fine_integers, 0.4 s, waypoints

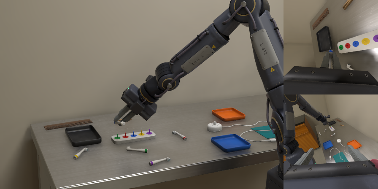R 350 -83 298, 22 86 -45, 94 -31 -13, 110. L 489 548 87, 43 55 -72, -26 -69 -68, 10. Camera -788 971 610, 89 -35 -31, -36 -93 1
34969,-8252,29778,-18424,-12145,-10067,11000,48923,54762,8714,-23532,5361,-4231,993

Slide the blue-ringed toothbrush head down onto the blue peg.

34980,-8250,29767,-18424,-12146,-10079,11000,49376,52806,8890,-20641,11233,-1874,0
